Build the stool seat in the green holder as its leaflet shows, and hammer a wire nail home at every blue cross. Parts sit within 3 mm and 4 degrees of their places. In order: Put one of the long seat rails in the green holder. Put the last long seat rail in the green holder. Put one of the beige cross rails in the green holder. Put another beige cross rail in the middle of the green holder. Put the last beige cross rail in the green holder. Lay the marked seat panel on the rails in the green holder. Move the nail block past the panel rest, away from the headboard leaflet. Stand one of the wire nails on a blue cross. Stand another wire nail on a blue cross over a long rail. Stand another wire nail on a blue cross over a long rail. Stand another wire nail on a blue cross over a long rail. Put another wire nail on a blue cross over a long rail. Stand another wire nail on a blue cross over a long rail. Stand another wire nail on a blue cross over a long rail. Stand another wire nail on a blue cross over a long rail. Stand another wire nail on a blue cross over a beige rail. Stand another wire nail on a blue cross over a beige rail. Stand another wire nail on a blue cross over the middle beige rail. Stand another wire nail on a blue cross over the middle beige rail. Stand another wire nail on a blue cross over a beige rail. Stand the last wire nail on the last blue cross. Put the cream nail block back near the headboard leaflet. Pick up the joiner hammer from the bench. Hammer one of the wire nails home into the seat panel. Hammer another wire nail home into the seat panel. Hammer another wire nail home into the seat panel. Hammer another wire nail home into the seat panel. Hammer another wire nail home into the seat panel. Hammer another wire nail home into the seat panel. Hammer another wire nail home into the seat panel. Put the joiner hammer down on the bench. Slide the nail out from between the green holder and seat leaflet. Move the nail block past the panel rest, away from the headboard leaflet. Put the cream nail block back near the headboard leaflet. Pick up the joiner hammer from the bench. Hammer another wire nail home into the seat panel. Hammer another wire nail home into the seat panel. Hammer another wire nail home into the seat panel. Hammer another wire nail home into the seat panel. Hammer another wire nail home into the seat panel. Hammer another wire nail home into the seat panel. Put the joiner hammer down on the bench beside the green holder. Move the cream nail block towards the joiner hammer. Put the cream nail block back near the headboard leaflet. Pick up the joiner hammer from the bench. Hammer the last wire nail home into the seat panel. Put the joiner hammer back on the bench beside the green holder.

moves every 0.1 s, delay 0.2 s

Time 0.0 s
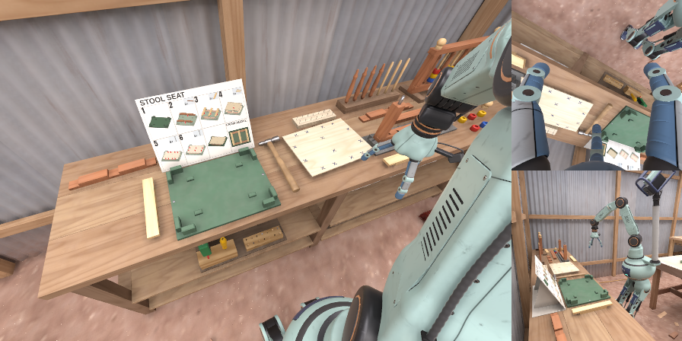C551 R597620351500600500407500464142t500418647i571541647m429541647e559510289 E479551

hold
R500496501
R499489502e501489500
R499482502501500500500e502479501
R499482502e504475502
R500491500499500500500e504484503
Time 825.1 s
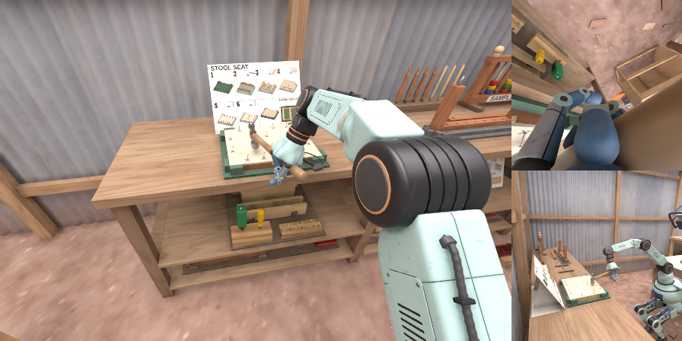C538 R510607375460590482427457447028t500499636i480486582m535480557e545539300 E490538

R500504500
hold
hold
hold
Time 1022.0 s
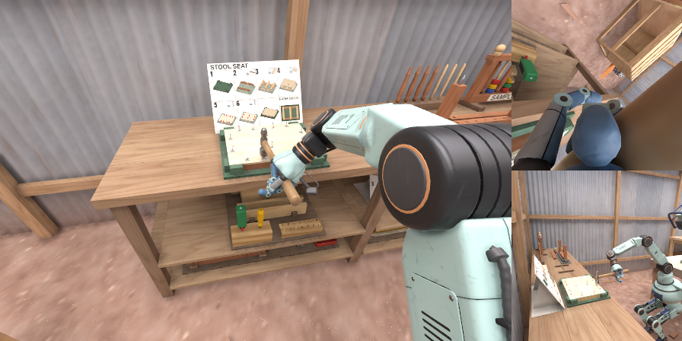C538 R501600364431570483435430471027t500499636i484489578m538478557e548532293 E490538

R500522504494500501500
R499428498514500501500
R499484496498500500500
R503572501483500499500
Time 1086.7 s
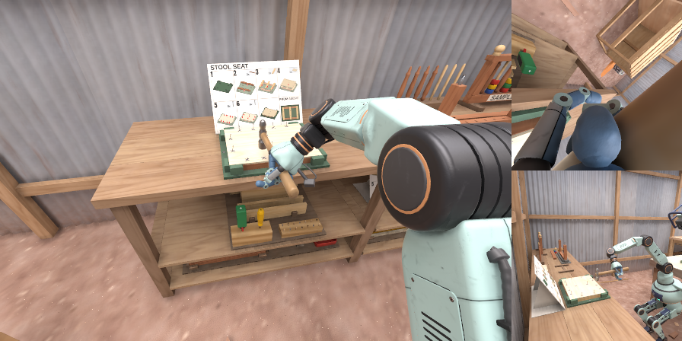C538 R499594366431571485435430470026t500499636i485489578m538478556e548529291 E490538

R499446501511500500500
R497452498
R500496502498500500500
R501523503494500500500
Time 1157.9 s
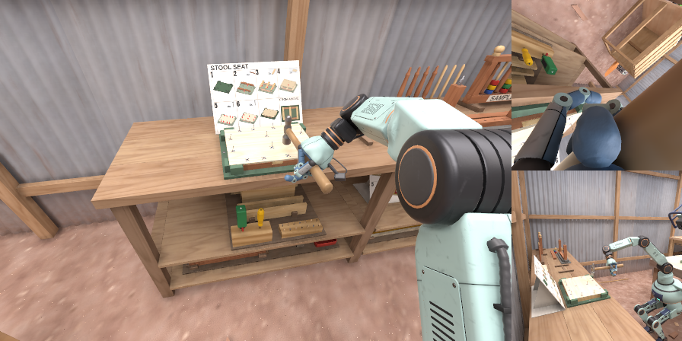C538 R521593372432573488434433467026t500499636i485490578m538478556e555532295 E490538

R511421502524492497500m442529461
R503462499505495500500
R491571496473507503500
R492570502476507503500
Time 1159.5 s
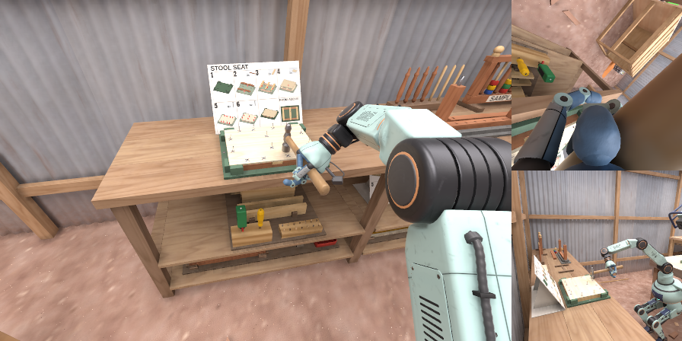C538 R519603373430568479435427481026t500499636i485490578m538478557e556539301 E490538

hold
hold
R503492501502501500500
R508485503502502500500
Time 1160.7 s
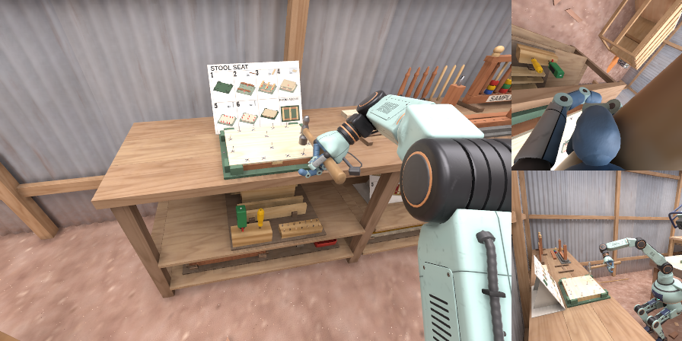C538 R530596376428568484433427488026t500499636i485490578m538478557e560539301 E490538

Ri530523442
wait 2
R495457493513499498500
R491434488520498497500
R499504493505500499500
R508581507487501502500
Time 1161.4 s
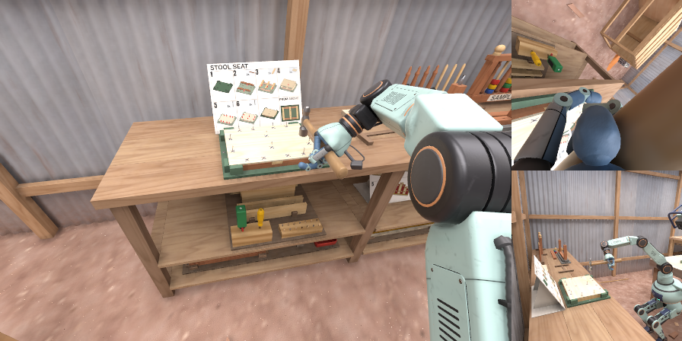C538 R529590375429569488433428484026t500499636i485490578m538478557e559535296 E490538

R503523507496500501500
R494433494514499498500
R498478493507500498500
R508571505489501501500
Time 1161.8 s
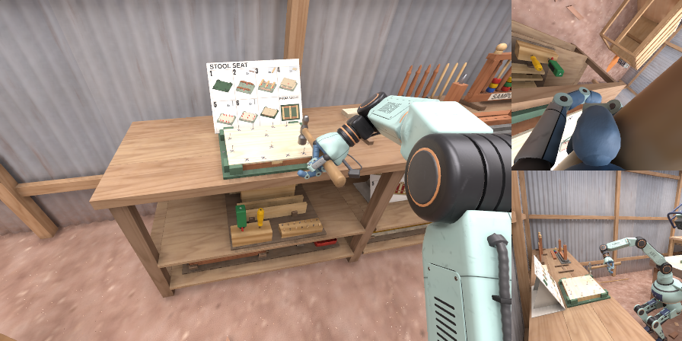C538 R529591374428569489434428482026t500499636i485490578m538478557e560537297 E490538

R503526508496500501500
R493431495514499498500
R498479493505500498500
R508570505488501501500
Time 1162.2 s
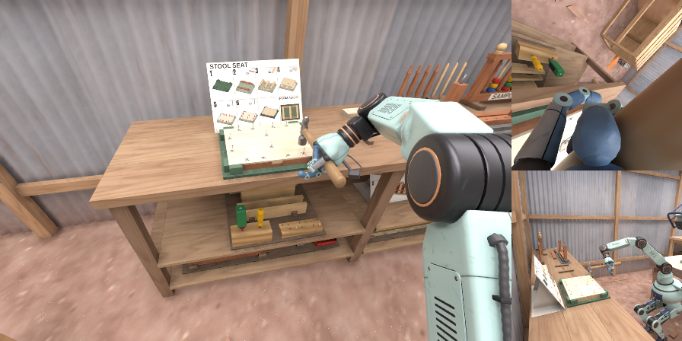C538 R529591374428569489434427482026t500499636i485490578m538478557e560537297 E490538

R503524507497500501500
R493431495515499498500i530523442
R497481493504500499500
R507570505487501502500
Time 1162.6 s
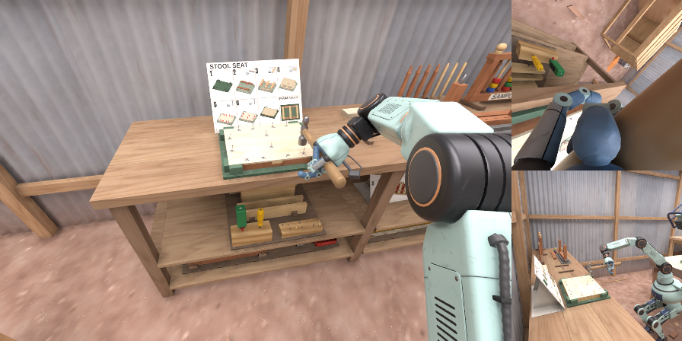C538 R529592374428569489433428481026t500499636i485490578m538478557e560537297 E490538

R503524507496500501500
R494431495515499497500m443529463
R499477494507501498500
R508569504489502501500
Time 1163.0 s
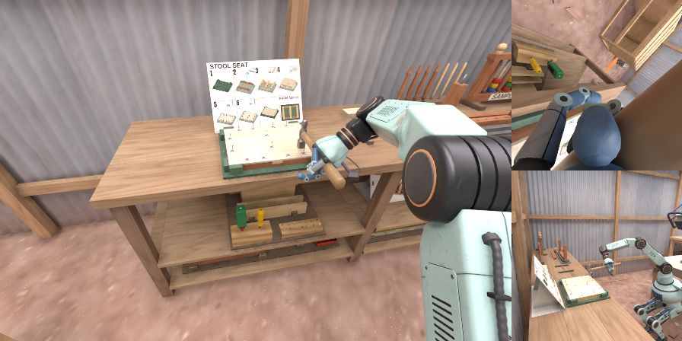C538 R529593374428568487434427483026t500499636i485490578m538478557e560538298 E490538

R503525507496500501500i530524442
R494433496515499498500
R499477494507501498500m443529463
R508573504488502501500
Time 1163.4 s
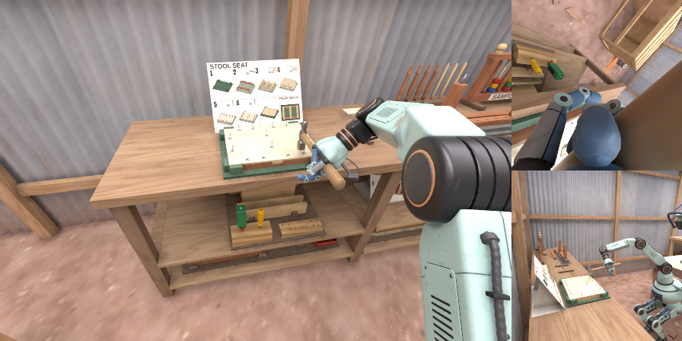C538 R529594374428568487434427483026t500499636i485490578m538478557e560538299 E490538

R505547510492501501500
R497463501508500499500
R498456497509501498500
R501495500502501499500
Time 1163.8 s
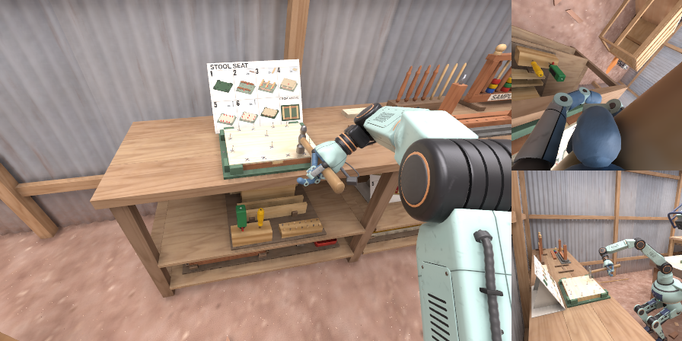C538 R529600375428568485434426485026t500499636i485490578m538478557e560540301 E490538

R502514503498500500500i530524442
R501510501499500500500
R501503499
hold
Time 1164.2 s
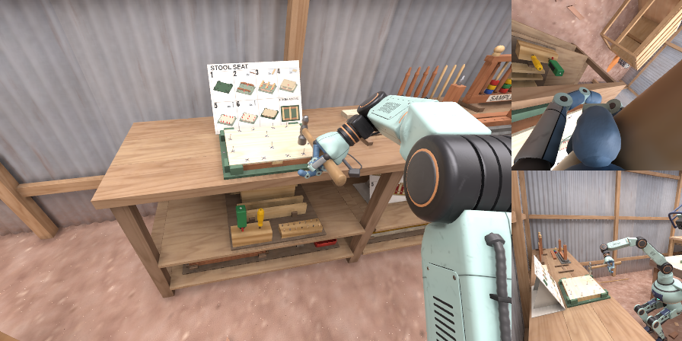C538 R530597375428568486433427485026t500499636i485490578m538478557e560537299 E490538

hold
R500499501
hold
R500499500
hold
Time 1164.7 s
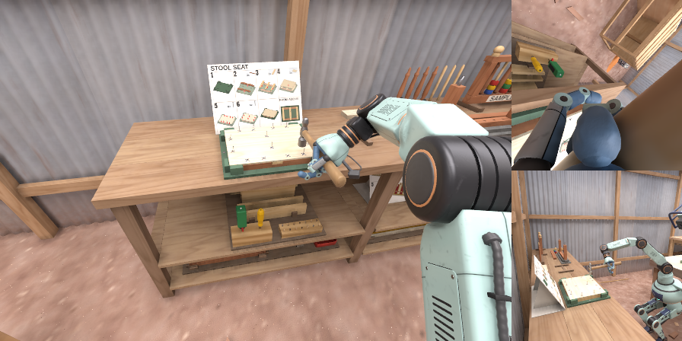C538 R530597375428568486433427486026t500499636i485490578m538478557e560538300 E490538

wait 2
R498454503511500498500
R497428505516501498500
R504501507502502500500
R510583511486502503500
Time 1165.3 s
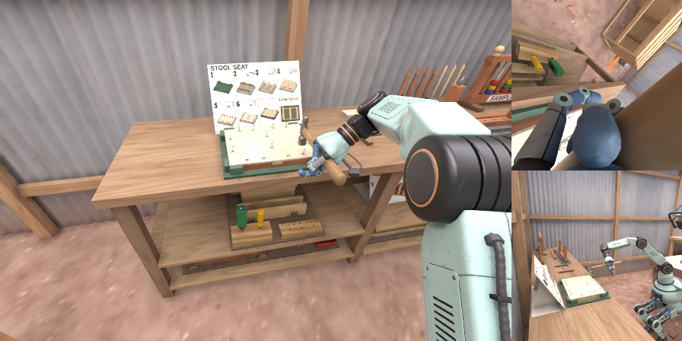C538 R529591376428569489433428483026t500499636i485490578m538478557e559535297 E490538

R503524506497500502500
R493429493515499498500
R497479493505500498500
R508573506488501501500
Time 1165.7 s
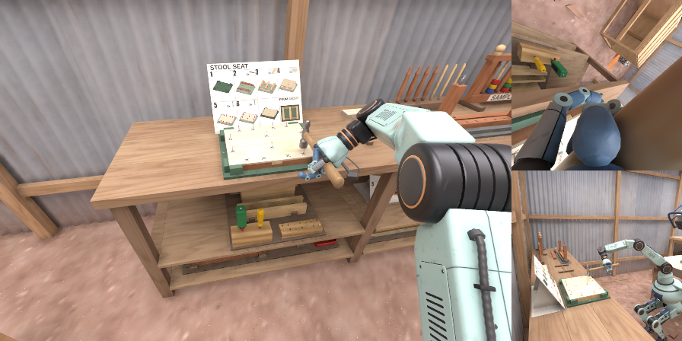C538 R531601378427567486434425488026t500499636i485490578m538478557e561540300 E490538

R503525508496500501500
R493429494514499498500
R497479493504500499500
R508573505487501502500i530523442
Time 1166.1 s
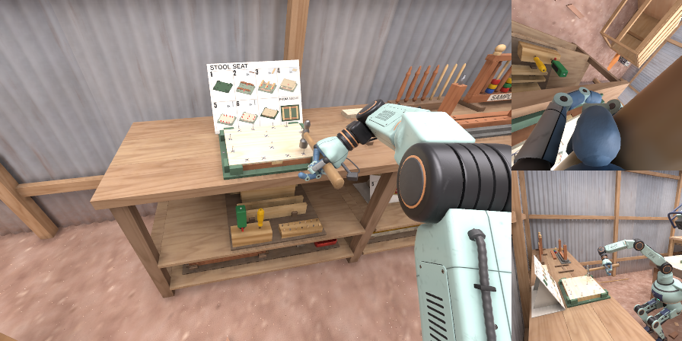C538 R530598378427567488434426486026t500499636i485490578m538478556e561540299 E490538

R504526508496500501500
R493429495515499497500
R497481493504500498500
R508573505487501502500
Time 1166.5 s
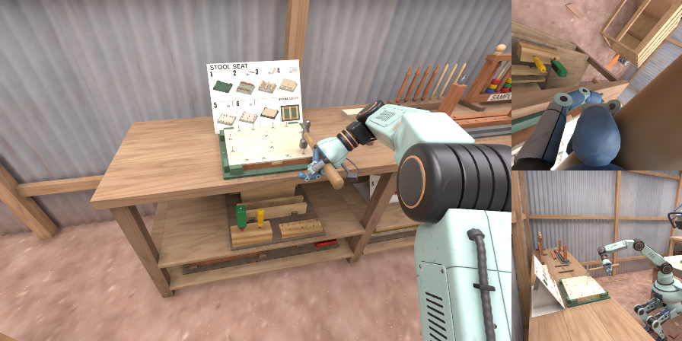C538 R531598378427567488434426486026t500499636i485490578m538478556e561540299 E490538

R504525507495500501500
R494430495514499498500
R496481493503500499500
R507572504486501502500
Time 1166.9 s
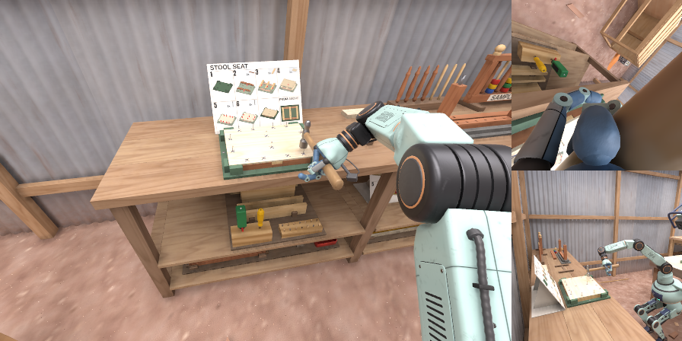C538 R531599378427567488434426487026t500499636i485490578m537478556e561540300 E490538

R503525507495500501500i530523442
R494428496515499497500
R497482494502500499500
R508575504485501503500
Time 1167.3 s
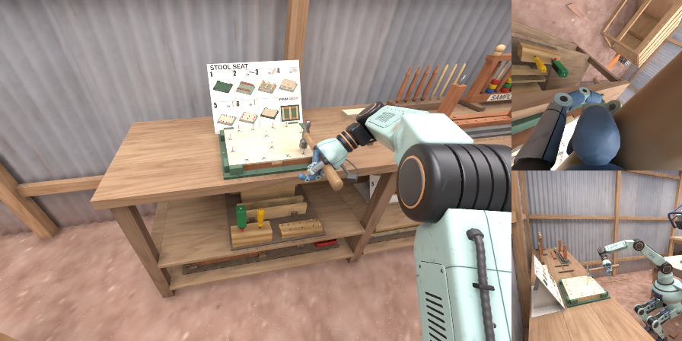C538 R531603379426566487435425488026t500499636i485490578m537478557e561540300 E490538

R506548509490500503500i530524442
R497461501508499498500
hold
R500496500499500500500
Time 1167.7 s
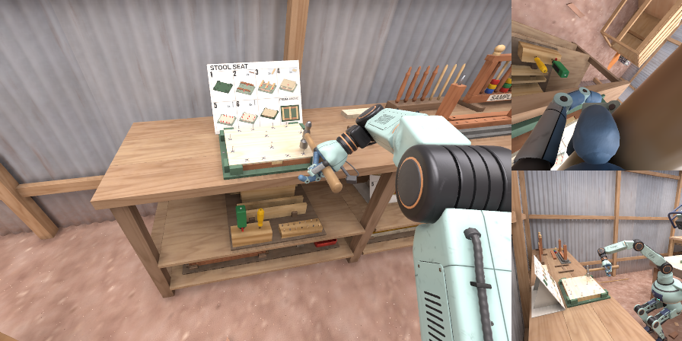C538 R531603379427567488434426487026t500499636i485490578m537478556e561542302 E490538

R503514503497500501500
R502509501499500500500
hold
hold
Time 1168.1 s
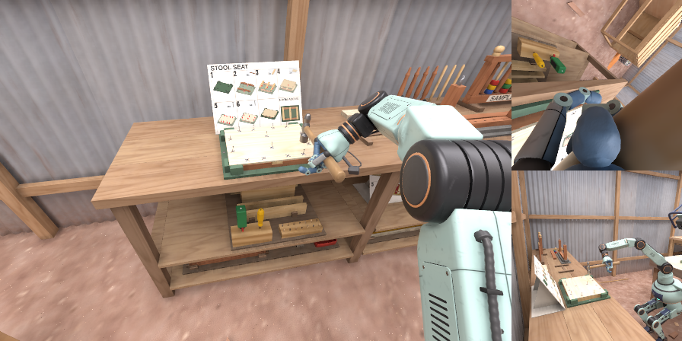C538 R531597379427567488434426487026t500499636i485490578m537478556e561541302 E490538

hold
R500499500
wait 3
R497462498509499498500
R494443495513499497500
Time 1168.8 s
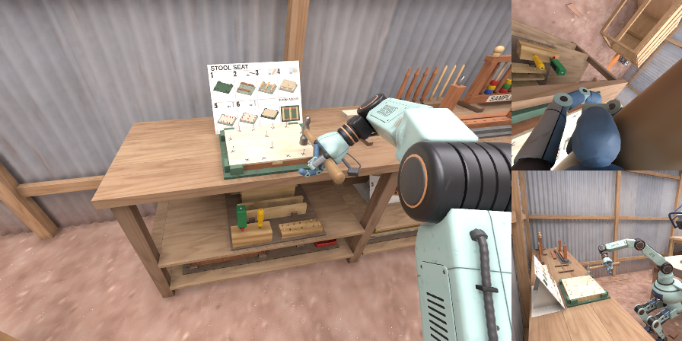C538 R531598379427567487434426488026t500499636i485490578m537478556e561542303 E490538

R501514497500500499500
R509596504484501503500
R504538506494500501500
R494424496515499496500
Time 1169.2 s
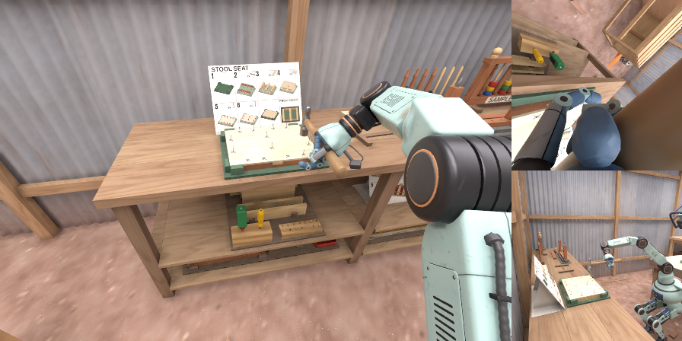C538 R531598379428568487433427487026t500499636i485490578m537478556e561538301 E490538

R494457492506500499500m443528463
R507567500487502502500
R506555507489501502500
R494438499512499498500
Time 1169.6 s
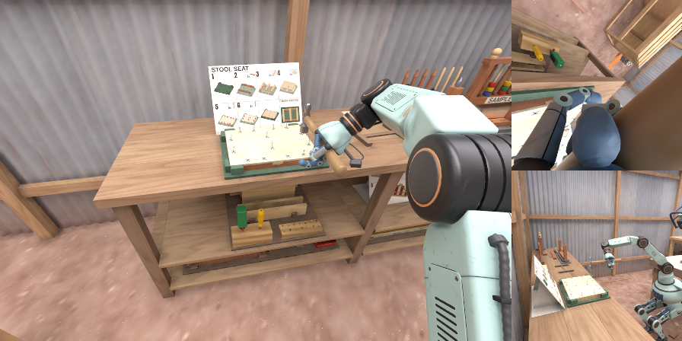C537 R531595379428569489433427484026t500499636i485489578m537478556e560537301 E490538

R492442491508499498500
R505550498490501501500
R507569507
R496460501508499499500
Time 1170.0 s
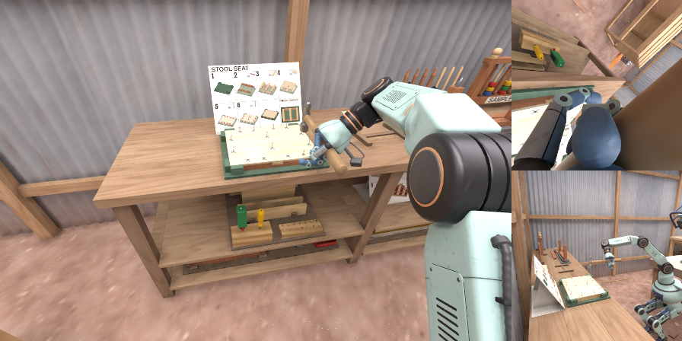C537 R530592379429569491433428483026t500499636i485489578m537478556e560536300 E490538

R492433492509499498500
R503526499493500501500
R509577506484501503500
R499486502503500500500
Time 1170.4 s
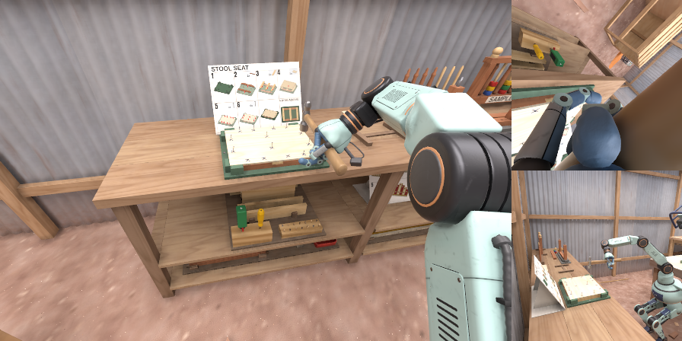C537 R530590379429569491433428481026t500499636i485490578m537478556e560536300 E490538

R492425492513499497500
R499501496498500500500m442527463
R509586505482502503500
R504537507492501502500
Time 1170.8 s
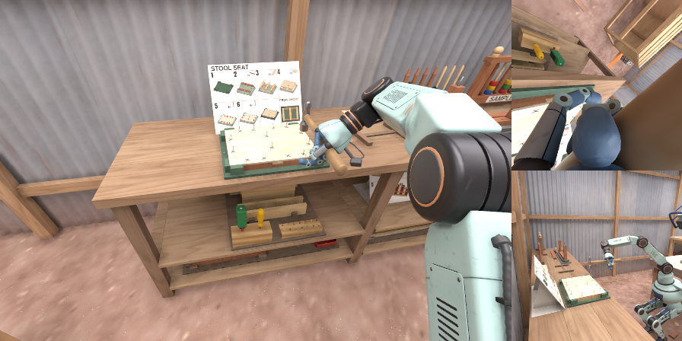C538 R530587379429570493433429479026t500499636i485490578m537478557e560536299 E490538

R497454498507500498500
R495456496505499499500
R500494500500500499500
R502514503497500500500
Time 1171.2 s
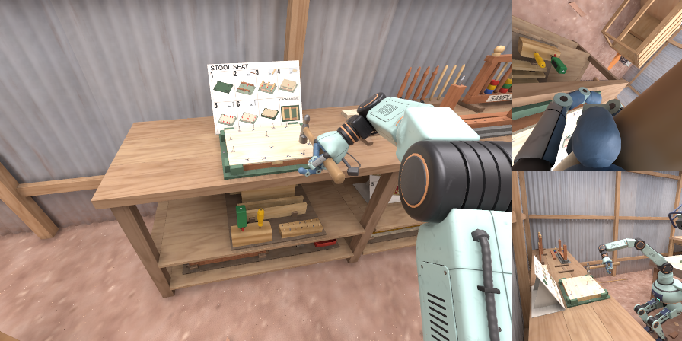C538 R530594380428568489434427484026t500499636i485490578m537478556e561541303 E490538

R501510501
R501502499501500500500
hold
hold
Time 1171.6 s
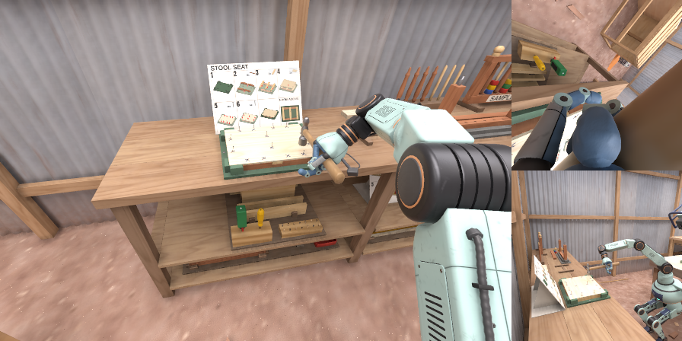C538 R531599380428567486434426487026t500499636i485490578m537478556e561543304 E490538

Rm442528463
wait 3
R503463500515497496500
R505444499522495494500
R500516495499502500500
R493598497472509507500
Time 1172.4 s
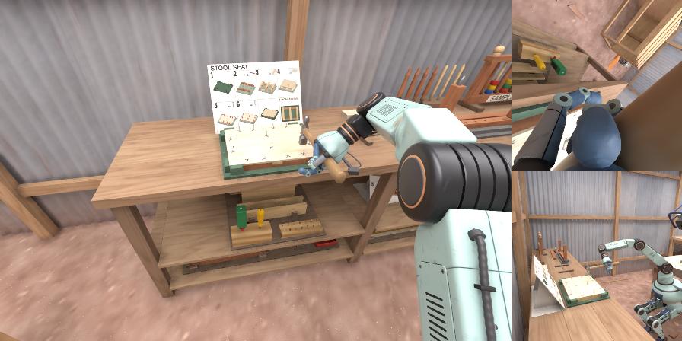C538 R531594379429569489433428482026t500499636i485490578m537478556e561540300 E490538

R498537503490503502500
R507424502524494493500
R502459494509497498500i530524442
R495570493476508505500
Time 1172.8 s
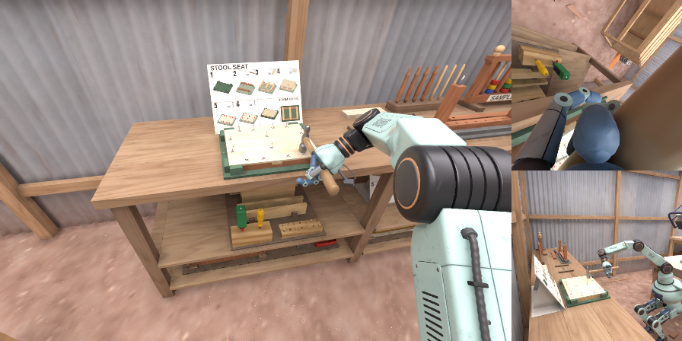C538 R531605379427568487433426488026t500499636i485489578m537478556e561543302 E490538

R496557503482505504500
R505437504521494495500
R502445495512495496500
R496552494480506504500
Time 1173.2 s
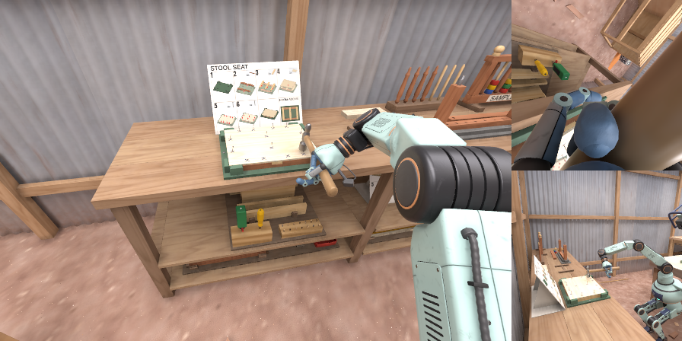C538 R531606379427568488433426489026t500499636i485490578m537478557e561542302 E490538

R496571502477506506500
R504462504512496498500
R504435497516494495500
R497526496488502502500
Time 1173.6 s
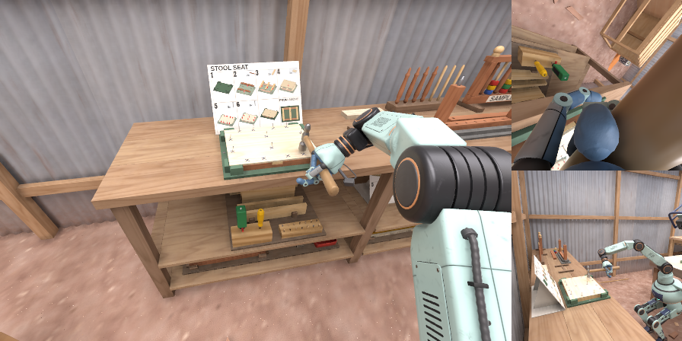C538 R530606379427567488434426489026t500499636i485490578m537478558e561542302 E490538

R495578499474506506500
R502487504504498499500
R505426498520493494500
R498503498495501501500
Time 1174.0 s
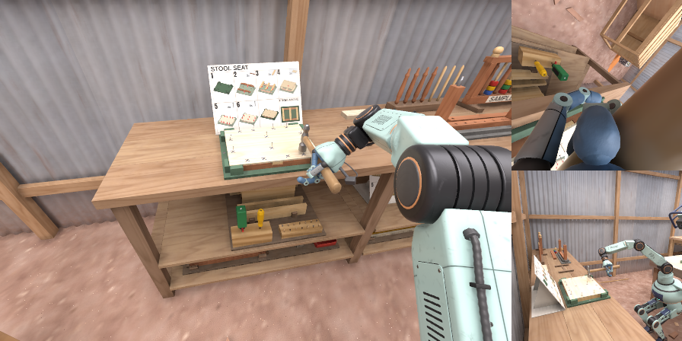C538 R531605379427567485434426490025t500499636i485490578m537478557e561544305 E490538

R494583498472508507500
R500512503496500502500
R507421499523493493500
R501478493503499499500m443528464
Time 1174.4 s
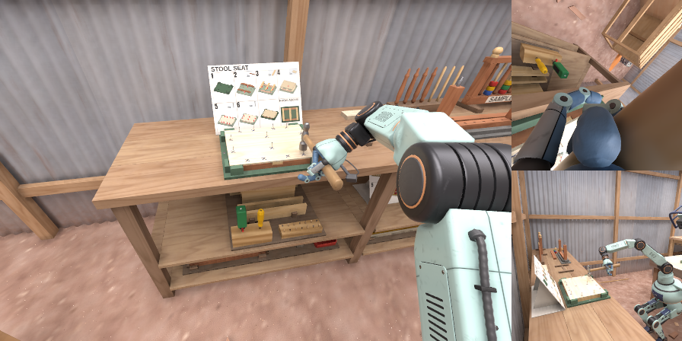C538 R530606379426566486435425492025t500499636i485490577m537478559e561544304 E490538

R495578494474509506500
R498535505489504503500
R507423503524494493500
R501458494508496498500
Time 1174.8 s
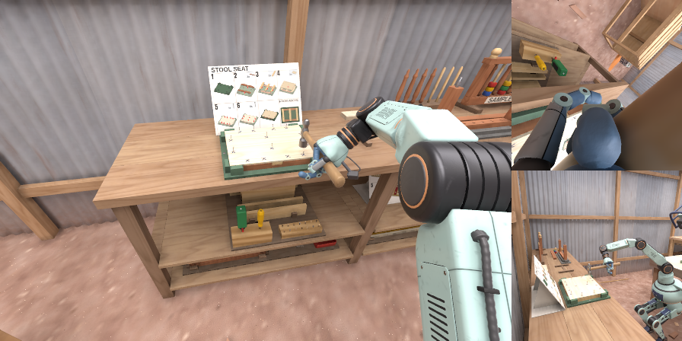C538 R530606379426566485435425491025t500499636i485490577m537478558e561545305 E490538

R495570492476507505500
R497556503483505504500
R505436504520494495500
R501446498512495497500
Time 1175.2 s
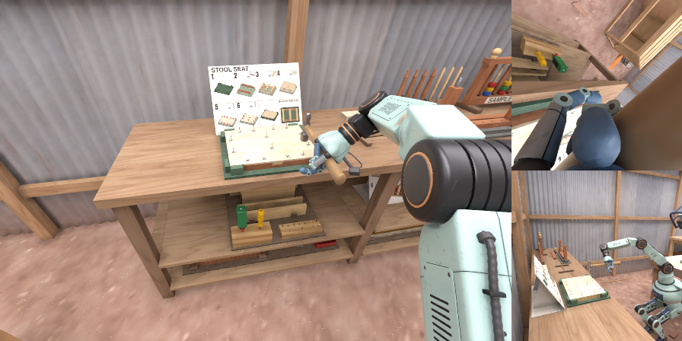C538 R531604379427567486434426491025t500499636i485490578m537479556e561544305 E490538

R495554496480505505500
R496571501477505506500m443527463
R504457504513495497500
R503433497516494495500
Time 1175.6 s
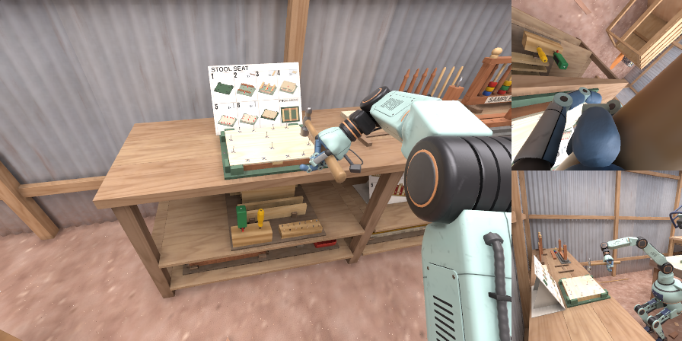C537 R531594380429570492432429480025t500499636i485490578m537479556e561542305 E490538

R497527496488503502500
R495579499475506506500
R502487504504498499500
R506424498520493494500
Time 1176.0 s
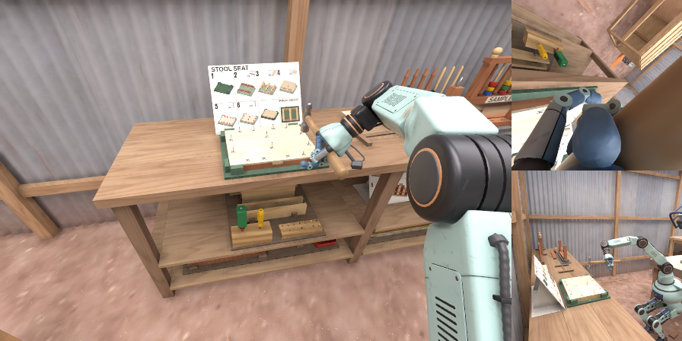C537 R531598380429569489432428485025t500499636i485490578m537479556e561540303 E490538

R498502498495500501500
R494583497472507506500
R500511503496501501500
R507420499524493494500
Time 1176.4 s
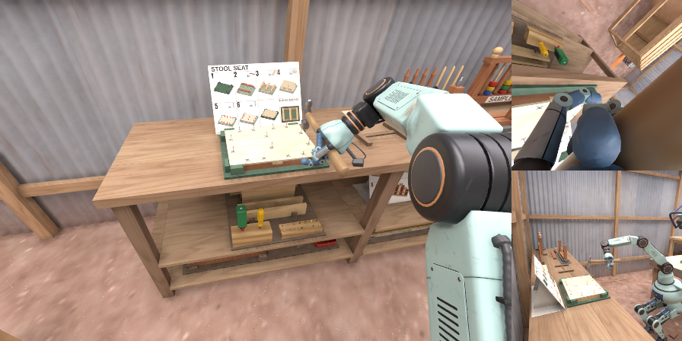C537 R531595380429570491432429481025t500499636i485490578m537479556e561539302 E490538

R499482498501498500500
R494582497471507506500
R498536503488502503500
R507422502524493494500
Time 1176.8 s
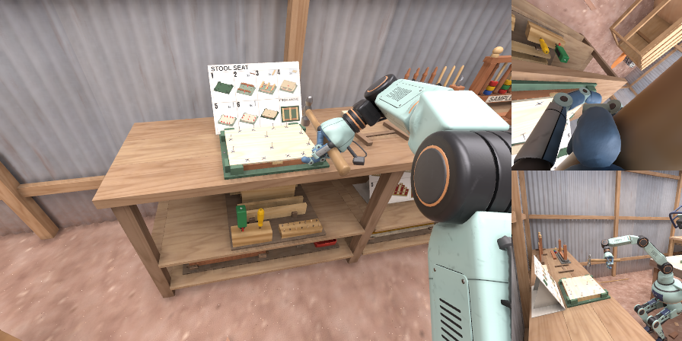C537 R532592380430571493432430478025t500499636i485490578m537479556e561537301 E490538

R502457494509497498500i529524442
R495570493476508505500
R496557503482505504500
R505435505520494495500m443528463
